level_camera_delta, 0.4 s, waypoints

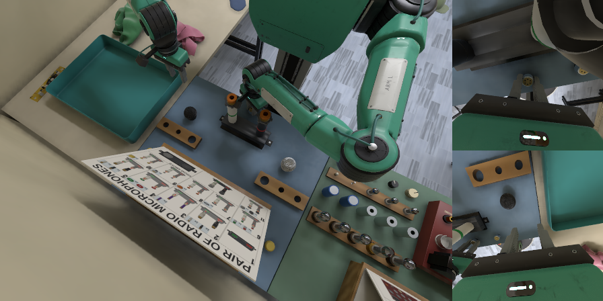R -194 585 491, -1 100 0, -84 0 54, 42. L 76 721 428, 0 100 -1, -58 1 82, 22. Base. Camera 745, -4 94 33, 100 4 0

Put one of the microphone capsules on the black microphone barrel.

R500500500500500500500 L505350468500476501479 B500500500
